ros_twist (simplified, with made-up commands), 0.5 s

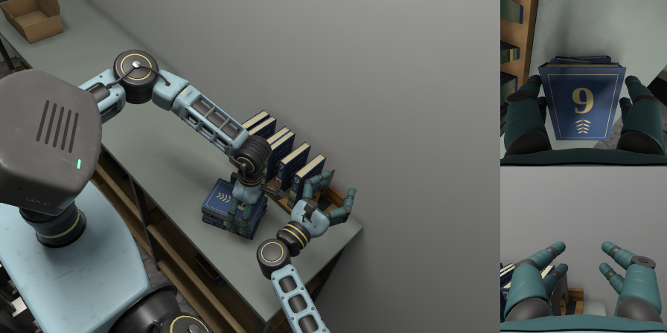R 558 -173 1047, 99 9 14, 9 -100 0, 50, tips 19 -33 131, 19 33 131, -19 33 131, -19 -33 131. L 454 -2 870, 0 0 -100, -92 -38 0, 112, tips 19 66 131, 19 -66 131, -19 -66 131, -19 66 131. Base. Camera 34 -370 1748, 47 41 -78, 72 -69 7

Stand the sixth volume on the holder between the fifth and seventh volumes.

right_twist: {linear: {x: 0.000, y: 0.000, z: 0.000}, angular: {x: 0.00, y: 0.00, z: 0.00}}
right_gripper: {position: 0.050}
right_thumb: {thumb_x: 0.000, thumb_y: 0.000, thumb_z: 0.000}
right_index: {index_x: 0.000, index_y: 0.000, index_z: 0.000}
right_middle: {middle_x: 0.000, middle_y: 0.000, middle_z: 0.000}
right_ring: {ring_x: 0.000, ring_y: 0.000, ring_z: 0.000}
left_twist: {linear: {x: 0.000, y: -0.001, z: 0.001}, angular: {x: 0.00, y: 0.00, z: 0.00}}
left_gripper: {position: 0.087}
left_thumb: {thumb_x: 0.000, thumb_y: -0.039, thumb_z: 0.007}
left_index: {index_x: 0.000, index_y: 0.059, index_z: 0.009}
left_middle: {middle_x: 0.000, middle_y: 0.058, middle_z: 0.010}
left_ring: {ring_x: 0.000, ring_y: -0.061, ring_z: 0.010}
cmd_vel: {linear: {x: 0.000, y: 0.000}, angular: {z: 0.000}}
